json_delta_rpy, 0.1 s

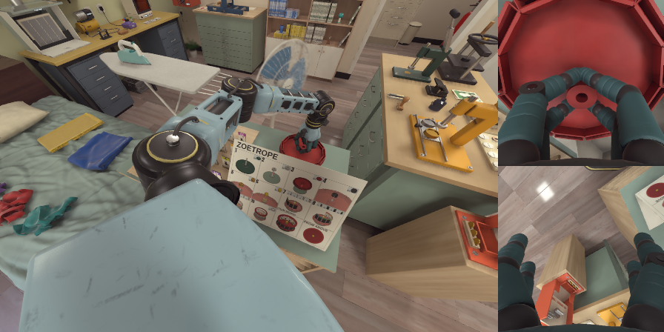R 418 -215 403, 0 0 -100, 0 100 0, 112, tips 19 -66 131, 19 66 131, -19 66 131, -19 -66 131. L 558 364 115, -2 0 -100, -3 -100 0, 0, tips 19 3 129, 19 -4 130, -19 -10 130, -19 9 130. Base. Head 59 54. Camera 93 63 670, 30 50 -81, 85 -52 0

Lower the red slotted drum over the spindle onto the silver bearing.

{"left": {"position": {"x": 0.0, "y": 0.0, "z": -2.5}}}
